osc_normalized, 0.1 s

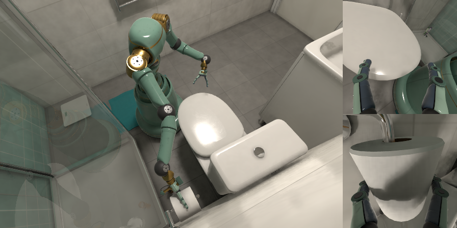R 465 -652 706, 68 -49 -55, -38 40 -83, 83, tips 0 -49 96, 0 49 96. L 351 77 553, 4 -88 -48, -94 -20 29, 83, tips 0 50 96, 0 -49 97. Camera 511 -661 1544, -25 41 -88, 94 33 -11

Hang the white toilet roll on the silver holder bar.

[0.000, 0.000, 0.000, 0.000, 0.000, 0.000, -0.82, 0.000, -0.088, -0.019, 0.000, 0.124, -0.018, 0.000, 0.000, 0.000, 0.000, 0.000, 0.000, -1.00, 0.000, 0.000, 0.000, 0.000, 0.000, 0.000]
